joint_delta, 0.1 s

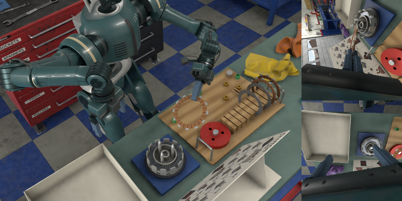R joints -7 118 26 105 -58 99 -155, 360 -389 1187, 0 0 -100, 0 100 0, 110. L joints 64 22 -54 98 82 -57 60, 501 -81 1100, 20 -86 -48, 14 51 -85, 2. Torso joints 416. Base. Camera 902 -828 2032, -43 51 -74, 81 59 -6

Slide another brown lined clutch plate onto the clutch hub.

R500499499501499500500500 L437437494458498581474498 B500500500
